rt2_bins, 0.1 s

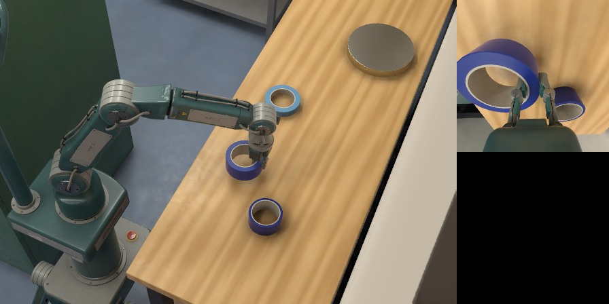R 239 -497 70, 0 -1 -100, 0 -100 1, 15. Base. Camera -717 -837 1570, 52 24 -82, 42 -91 1

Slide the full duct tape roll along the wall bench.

0 117 130 128 128 128 128 255 128 128 128
